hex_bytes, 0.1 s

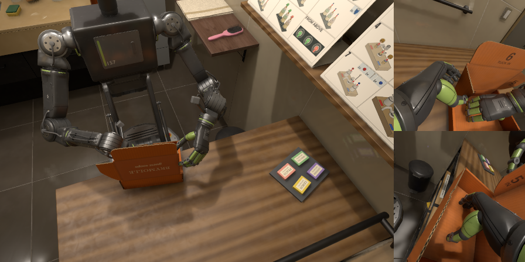R -167 898 488, 2 100 -1, 99 -2 14, 86, tips 16 -7 123, 20 96 125, 3 92 124, -13 98 122, -28 98 106. L -40 753 447, -75 61 -25, -32 -1 95, 49, tips 13 -14 124, 20 -80 125, 4 -76 125, -13 -73 122, -27 -75 110. Base. Camera 1734, 2 81 59, 100 -3 0

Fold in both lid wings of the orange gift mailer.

80080080080080080020A8008008008008008008008008008008008008008008008107EE80F81F7FE7EBA5E8007EB803800800800800800800800800800800800800800800800
